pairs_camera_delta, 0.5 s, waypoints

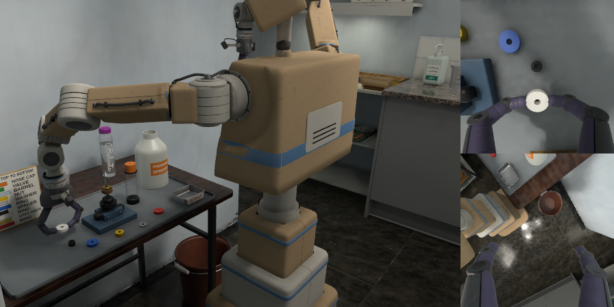R 48 -281 1438, -2 94 35, -21 -35 91, 126, tips 0 -74 146, 0 74 147. L -488 225 1113, -2 94 35, -65 26 -72, 30, tips 0 24 129, 0 -23 130. Base. Camera 645, 2 -94 -35

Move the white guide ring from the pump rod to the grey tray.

R: position x=+0 y=+0 z=+0 index index_x=+0 index_y=+0 index_z=+0 | L: position x=+0 y=+27 z=+11 rotation rx=+0.2 ry=-0.2 rz=+0.3 grip=-14 thumb thumb_x=+0 thumb_y=-5 thumb_z=-1 index index_x=+0 index_y=+8 index_z=-3 | base forward=+0 left=+0 turn_left=+0.0
